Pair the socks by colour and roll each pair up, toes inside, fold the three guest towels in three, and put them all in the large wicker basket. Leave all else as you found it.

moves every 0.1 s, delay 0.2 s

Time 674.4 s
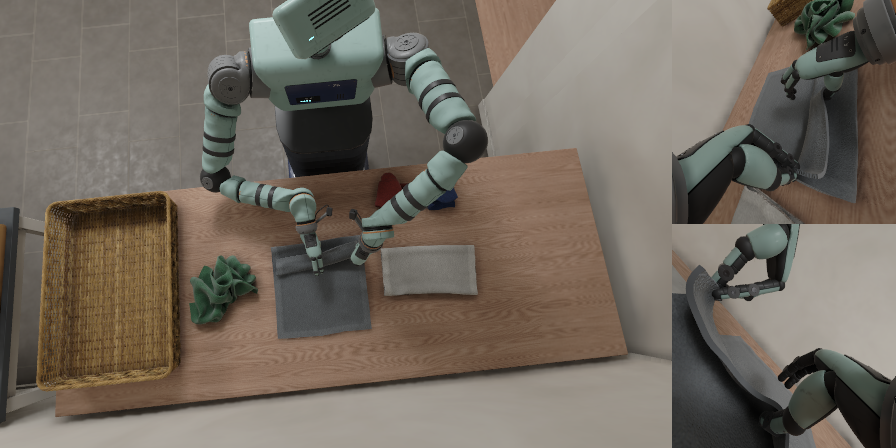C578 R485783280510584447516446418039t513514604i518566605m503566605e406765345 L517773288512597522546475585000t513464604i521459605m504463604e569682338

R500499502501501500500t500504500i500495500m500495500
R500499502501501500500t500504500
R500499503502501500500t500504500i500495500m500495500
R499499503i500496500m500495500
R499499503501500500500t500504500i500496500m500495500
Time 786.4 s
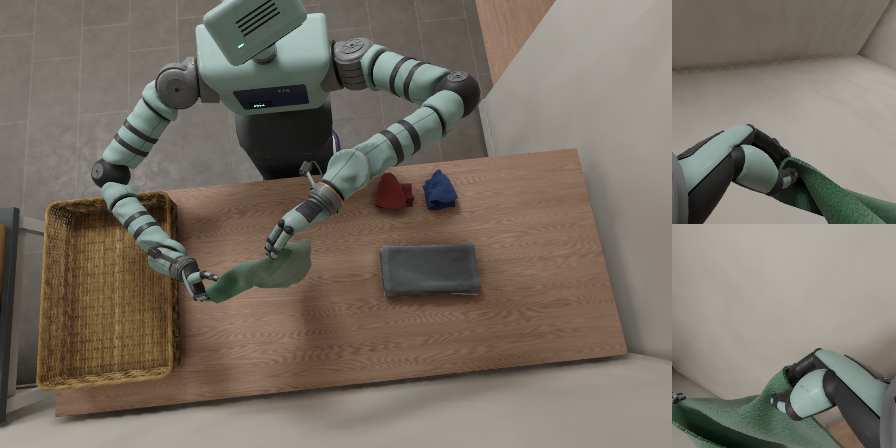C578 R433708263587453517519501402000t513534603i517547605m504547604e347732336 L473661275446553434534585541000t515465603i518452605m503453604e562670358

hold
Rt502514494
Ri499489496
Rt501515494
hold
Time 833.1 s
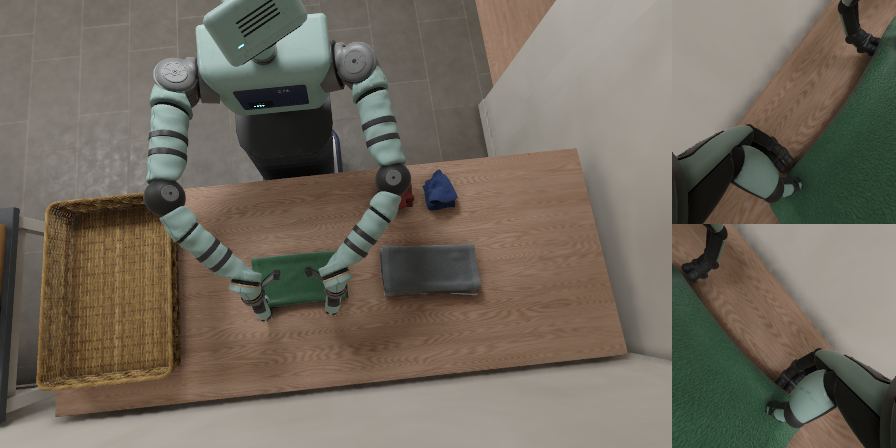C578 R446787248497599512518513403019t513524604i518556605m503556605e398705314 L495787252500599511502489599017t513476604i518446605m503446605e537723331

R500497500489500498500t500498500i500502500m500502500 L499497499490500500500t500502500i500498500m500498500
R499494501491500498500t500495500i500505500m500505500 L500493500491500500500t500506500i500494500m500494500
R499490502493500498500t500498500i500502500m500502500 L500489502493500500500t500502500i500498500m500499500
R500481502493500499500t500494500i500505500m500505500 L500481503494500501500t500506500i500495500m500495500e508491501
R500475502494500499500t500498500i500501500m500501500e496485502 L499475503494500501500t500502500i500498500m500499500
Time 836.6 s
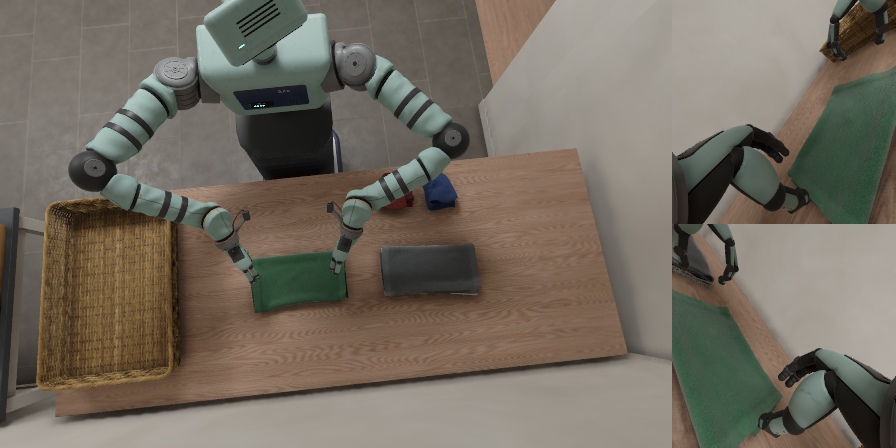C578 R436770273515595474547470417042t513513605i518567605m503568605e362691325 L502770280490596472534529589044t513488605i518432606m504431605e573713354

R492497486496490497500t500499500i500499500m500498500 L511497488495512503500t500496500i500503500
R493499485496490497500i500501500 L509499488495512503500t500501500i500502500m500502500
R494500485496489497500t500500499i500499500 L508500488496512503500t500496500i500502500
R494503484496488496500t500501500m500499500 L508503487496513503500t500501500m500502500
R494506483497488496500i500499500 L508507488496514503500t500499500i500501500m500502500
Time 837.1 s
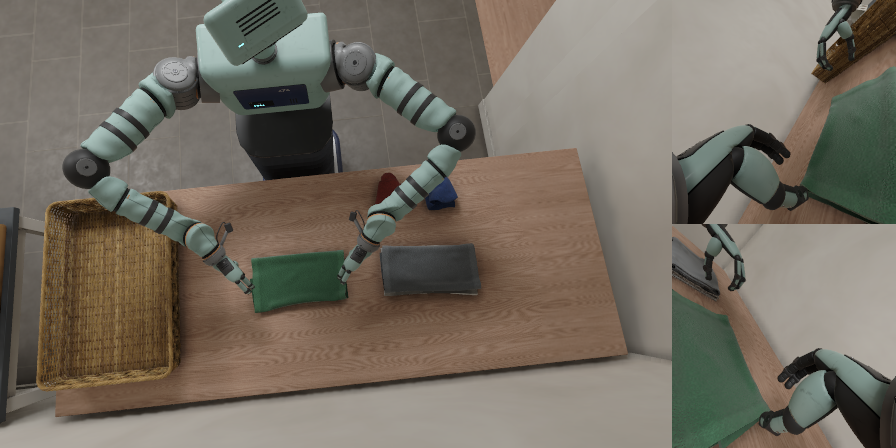C578 R433769264526592471562461432041t513512605i518566605m503567605e355697327 L508769272478592468552539576040t513486605i518434606m504433605e574709355

R495509484497488497500t500505500i500497500m500498500 L507509488496513504500t500501500
R495510485497488497500t500501500i500499500 L507510488497513504500
R496511486497489497500t500504500i500497500m500498500 L506511489497512503500i500501500m500501500
R497511487498491497500t500499500i501500500m501500500 L504511491498510503500t500499500
R498510489498492497500i500501500m500499500 L502510492498509503500i500501500m500501500
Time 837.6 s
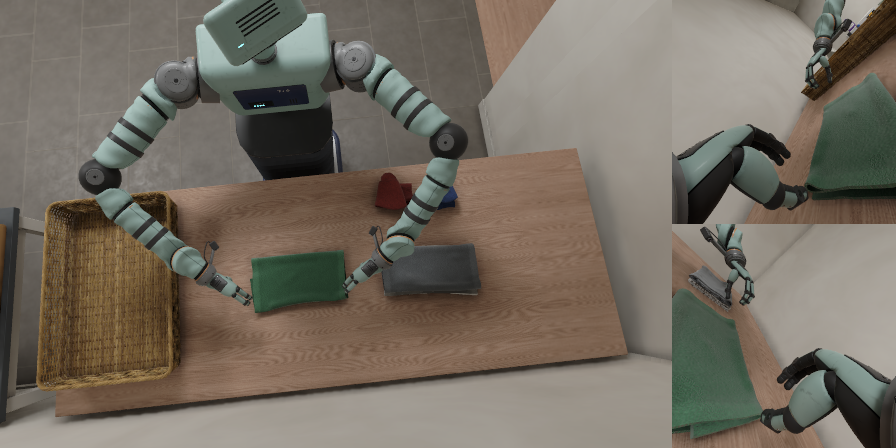C578 R430775255537589473573454449036t513515604i518563605m503565605e352718329 L511775264465588468567547558039t513486605i518435606m504435605e566708347

R500509492498493497500t500499500i500501500 L501509493498507502500i500501500
R502509493499494498500 L500509494499506502500m500501500
R502508493499495499500t500501500i500499500 L498508494499505501500i500502500
R503508494499496499500 L497508495499504501500i500501500
R504508496499497499500 L496508496499504501500
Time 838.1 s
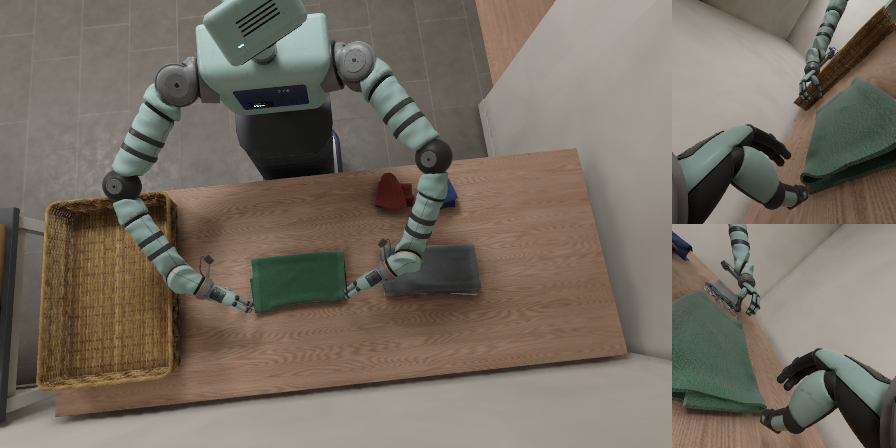C578 R430781249544587477577450460036t513515605i518564605m503564605e359730327 L512781260457586472572551547036t513485605i518436606m504436605e559715341

R504506498499498499500 L496506497
R503504499 L496503499500501500500
R502501501500499500500 L497500501
hold
hold
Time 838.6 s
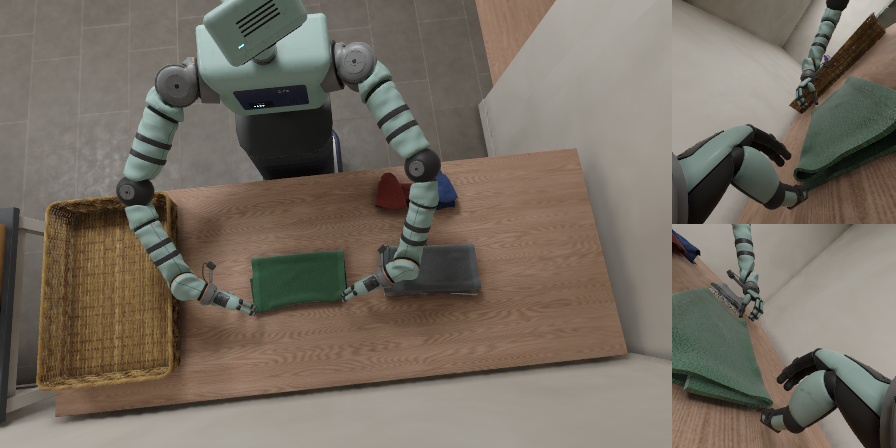C578 R432785247546586478578449464035t513515605i518563605m503564605e364734325 L510785258455585473573552543036t513485605i518437606m504436605e554720338

R500498501
hold
R500498502
R499498505 L499499501
R498499509 L497499501
R497499514 L494499500
R497499518500501499500 L493499500
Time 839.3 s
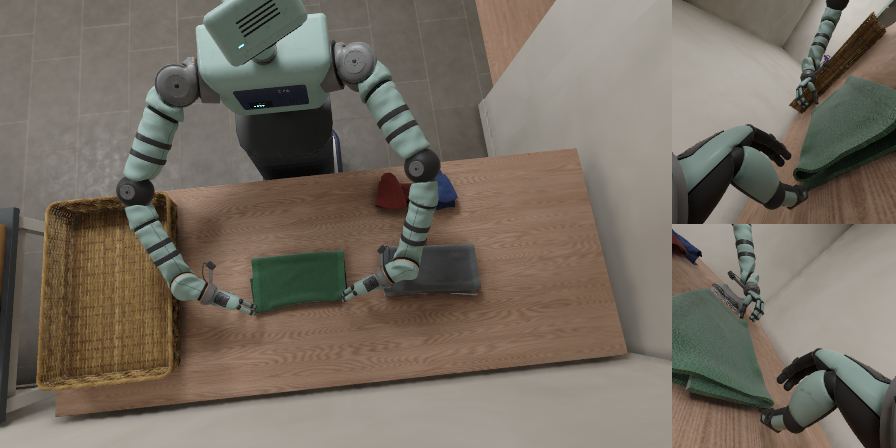C578 R432785249546586478578449464035t513515605i518563605m503564605e362734326 L509785258455585473573552543036t513485605i518437606m504436605e554720338

R497500518 L493499500
R497500519 L493499500501499499500
R499499519 L494499500
R499500519i500501500 L495499500500500500500t500499500
R499500520 L496498499
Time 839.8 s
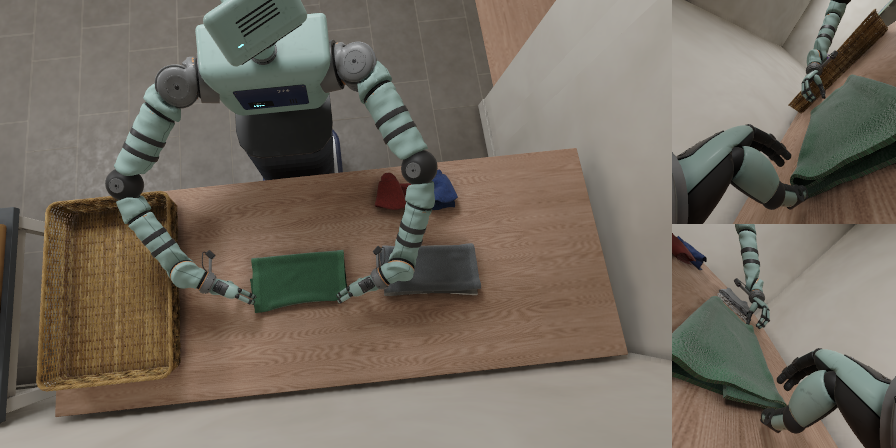C578 R430786258547586478577448463035t513515605i518563605m503564605e353734332 L506785257456586474573551544036t513485605i518437606m504436605e552720337

R500500520t500499500 L496498499i500501500
R500499520 L496498499m500501500
R499500519 L496498500t500499500
R500500517 L496498501
R500500516m500501500 L496499500i500501500
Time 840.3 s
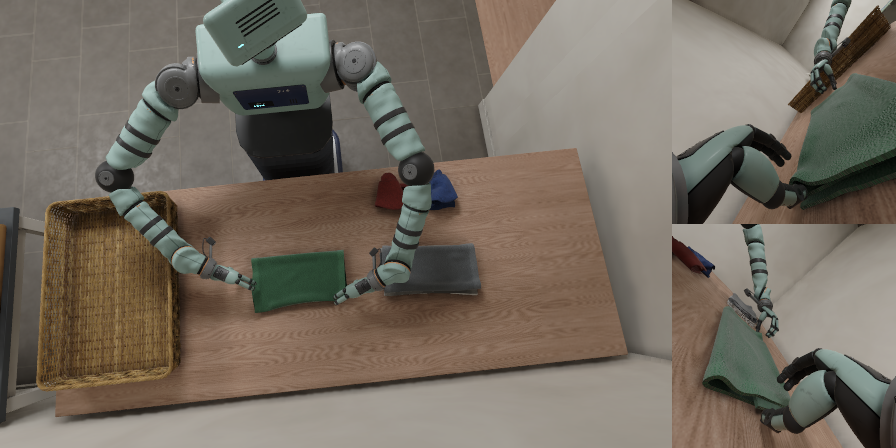C578 R430786268547586478577448463036t513515605i518564605m503564605e347733337 L504785256456586474573552544035t513485605i518438606m504437605e550721336

R501499514 L496499500t500499500m500501500
R501499512t500499500i500501500 L496499501t500498500i500501500m500502500
R501499512 L496498501t500495499i500504499
R502499512 L497498501t500498500i500502500m500502500
R503499511 L497498502t500497500i500503500
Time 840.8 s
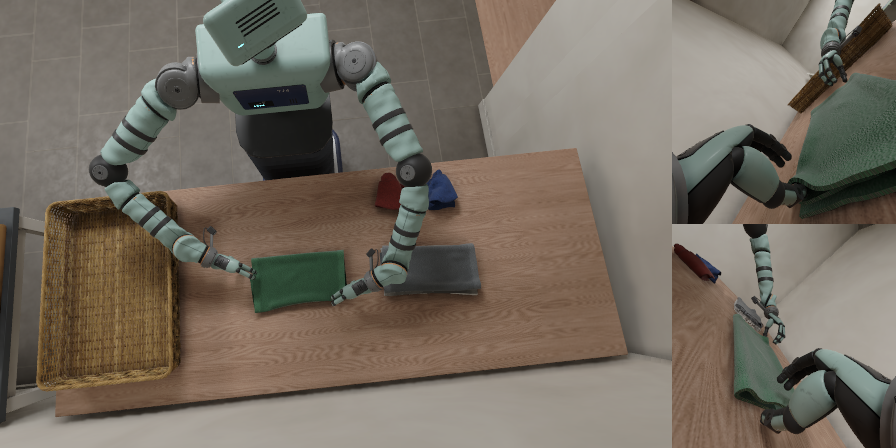C578 R430787276547586478577448463037t513515604i518564605m503565605e343733340 L501786255456586474573552544032t513483605i518439606m504438605e549721336

R503499509 L496499502t500493499i500505499m500503499
R502499507 Lt500499500i500501500m500501500
R502499505 L498498501i500499500m500501500
L499498501
hold
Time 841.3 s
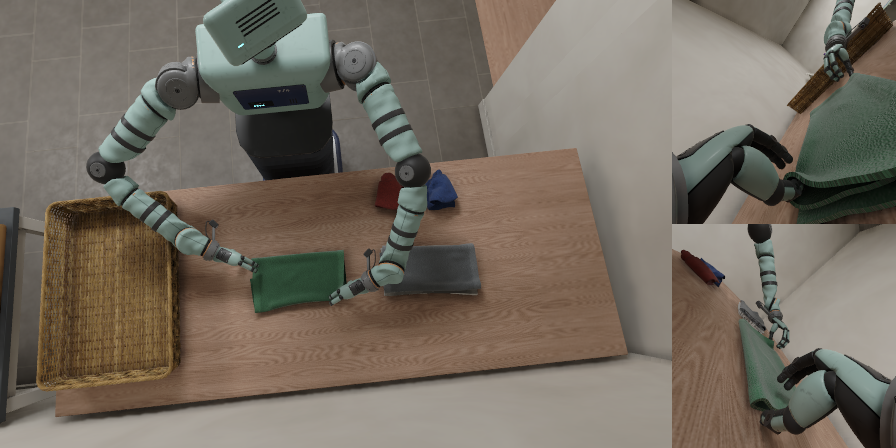C578 R431787280547586478577448463038t512514604i518565605m503565605e342733342 L500786255456586474573552544023t513478604i518443605m504441605e549722335

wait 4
L501498502
hold
hold
hold
R501499501 L500498502t500498500i500501500
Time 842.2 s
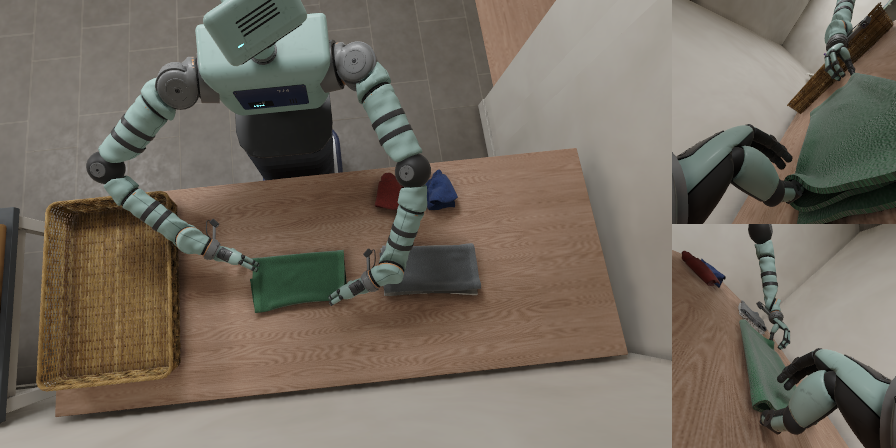C578 R431787280547586478577448463038t512514604i518565605m503565605e342733342 L500786255456586474573552544026t513480604i518441605m504441605e549721335

R503499501 Lt500494499i500504499m500502500
R504499501 L501499502t500497500i500504500m500504500
R505499501 L501499503t500496500m500502500
R506499500 L501499503t500500501i500500501m500501500
R507498500 L502499503t500497500i500504500m500505500
R507498500 L502500503t500497500i500505500
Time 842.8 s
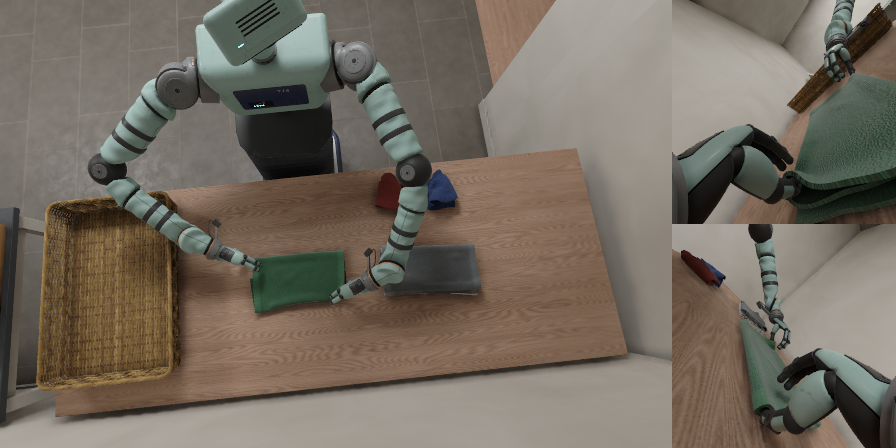C578 R433788280547586478577448463038t512514604i518565605m503565605e343733340 L500786256456586474573552544018t513475604i518445605m504444605e549721336

R508498500 Lt500495500i500506500
R508498499 L501499502t500497500i500503500
R507498498t500501500i500499500m500499500 L501499503t500496499i500503499m500501500
R506497498 L501499503t500499500i500503500m500502500
R505497498 L501499502t500496500i500505500m500505500
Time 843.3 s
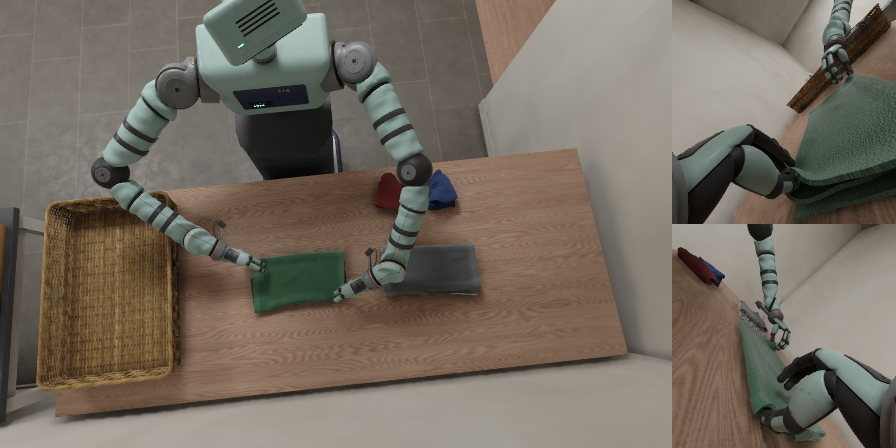C578 R437788279547586478577448463038t512514604i518565605m503565605e346733338 L501787256456586474573552544008t513471604i518451605m504449605e550722336

R504496496 L501499502
R503494495 L501499502t500496500i500506500m500505500
R503493494 Lt500495500i500506499m500505500
R502494494 Lt500494499i500507498m500505500
R502495493 Lt500492500i500508498m500505500
